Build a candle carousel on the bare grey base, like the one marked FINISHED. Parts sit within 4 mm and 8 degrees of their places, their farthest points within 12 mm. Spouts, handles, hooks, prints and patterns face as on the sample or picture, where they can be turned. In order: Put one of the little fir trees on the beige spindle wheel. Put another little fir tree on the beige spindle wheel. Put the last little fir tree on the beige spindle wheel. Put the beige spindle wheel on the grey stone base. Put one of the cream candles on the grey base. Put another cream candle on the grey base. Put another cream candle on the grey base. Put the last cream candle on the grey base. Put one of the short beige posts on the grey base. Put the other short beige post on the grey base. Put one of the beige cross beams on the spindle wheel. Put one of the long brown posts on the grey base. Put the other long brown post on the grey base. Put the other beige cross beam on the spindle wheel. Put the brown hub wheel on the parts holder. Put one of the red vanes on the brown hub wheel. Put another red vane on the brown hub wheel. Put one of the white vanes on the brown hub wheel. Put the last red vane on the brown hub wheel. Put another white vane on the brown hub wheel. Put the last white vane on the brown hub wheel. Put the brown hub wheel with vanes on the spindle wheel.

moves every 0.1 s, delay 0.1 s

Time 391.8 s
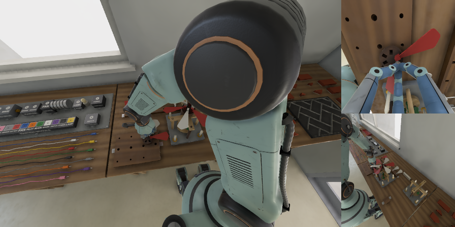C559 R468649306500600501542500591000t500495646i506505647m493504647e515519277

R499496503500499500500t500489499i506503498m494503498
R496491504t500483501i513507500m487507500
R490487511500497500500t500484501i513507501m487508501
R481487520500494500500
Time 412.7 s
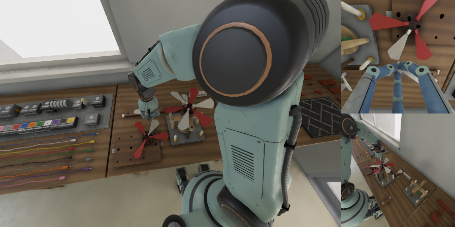C559 R471636324500600497404501527003t500492645i510504646m491504646e521518279

R481510453502476501500i486498493
R484510463501484501500t500503499
R489510476500491500500
R494509488500496500500
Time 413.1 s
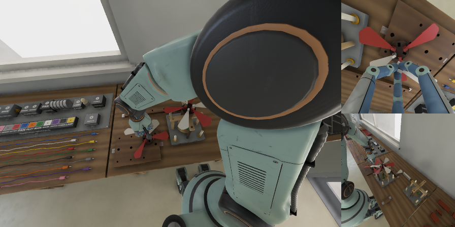C559 R463639304499600500400499491003t500492645i510504646m491504646e519515272

R498506496
hold
hold
R500500500
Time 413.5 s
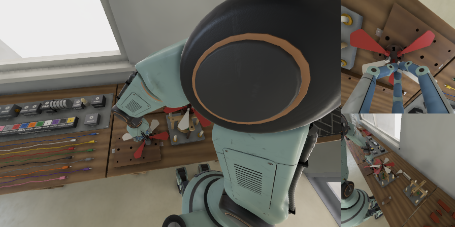C559 R462642300499600500401499487003t500492645i510504646m491504646e517516272

hold
R500503500t500502499
R500508500499500499500m515498493
R499512501
R499513501499499498500
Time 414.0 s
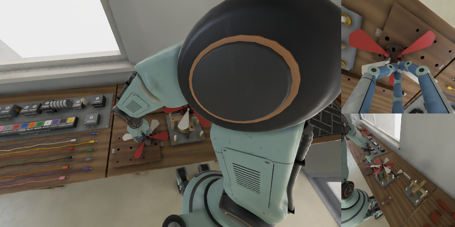C559 R462644300500600499401500488003t500492645i510504646m491504647e515518273

R499510500
Rm515498493
hold
hold
